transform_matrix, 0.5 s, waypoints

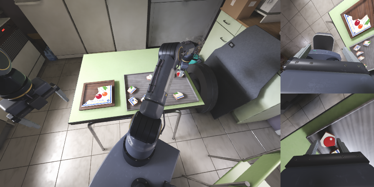R 45 -796 36, 0 0 -100, -25 97 0, 63. L 373 -59 318, 0 0 -100, 0 -100 0, 110. Base. Head -60 55. Camera 7 -65 686, 28 -49 -82, -87 -49 0
right matrix: -0.969 -0.248 0.002 0.045 -0.248 0.969 -0.003 -0.796 -0.001 -0.004 -1.000 0.036; gripper: 0.063
left matrix: 1.000 0.000 -0.001 0.373 0.000 -1.000 0.001 -0.059 -0.001 -0.001 -1.000 0.318; gripper: 0.110
base: 0.000 0.000 0.000
head: -1.053 0.968

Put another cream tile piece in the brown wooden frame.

right matrix: -0.971 -0.239 0.002 0.045 -0.239 0.971 -0.003 -0.796 -0.001 -0.003 -1.000 0.028; gripper: 0.041
left matrix: 1.000 0.000 -0.001 0.373 0.000 -1.000 0.001 -0.058 -0.001 -0.001 -1.000 0.317
base: 0.000 0.000 0.001
head: -1.035 0.968
